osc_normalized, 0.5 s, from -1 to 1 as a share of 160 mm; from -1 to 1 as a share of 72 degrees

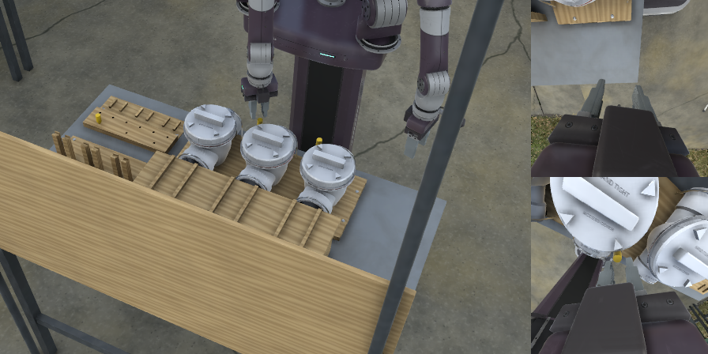R 328 -61 194, 0 0 -100, 64 -76 0, 24. L 319 394 250, 1 0 -100, -97 23 -1, 51. Base. Camera 1640 502 1559, -61 -25 -76, -41 91 3

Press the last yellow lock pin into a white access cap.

[0.106, -0.589, 0.179, 0.001, 0.006, 0.000, 0.37, 0.000, -0.002, 0.001, 0.000, 0.000, 0.000, -0.09, 0.000, 0.000, 0.000]
